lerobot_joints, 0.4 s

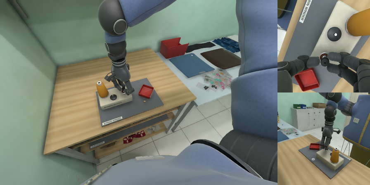R joints 123 23 -111 133 -64 17 166, 523 -26 95, 0 0 -100, 85 52 0, 16, tips 0 -20 158, 15 18 160, -15 18 160. Torso joints 515. Camera 130 -21 545, 61 -14 -78, -23 -97 0
{"j1.pos": 123.0, "j2.pos": 23.1, "j3.pos": -111.3, "j4.pos": 132.8, "j5.pos": -64.3, "j6.pos": 16.9, "j7.pos": 166.4, "grip.pos": 10, "thumb_x.pos": 0.0, "thumb_y.pos": -20.0, "thumb_z.pos": 158.4, "index_x.pos": 15.2, "index_y.pos": 17.9, "index_z.pos": 159.8, "middle_x.pos": -15.2, "middle_y.pos": 18.4, "middle_z.pos": 159.9, "t1.pos": 515.1}

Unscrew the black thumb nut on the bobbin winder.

{"j1.pos": 123.4, "j2.pos": 23.1, "j3.pos": -111.9, "j4.pos": 133.1, "j5.pos": -63.6, "j6.pos": 16.6, "j7.pos": 163.8, "grip.pos": 3, "thumb_x.pos": 0.0, "thumb_y.pos": -16.1, "thumb_z.pos": 158.4, "index_x.pos": 15.2, "index_y.pos": 10.4, "index_z.pos": 159.8, "middle_x.pos": -15.2, "middle_y.pos": 10.9, "middle_z.pos": 159.9, "t1.pos": 515.7}
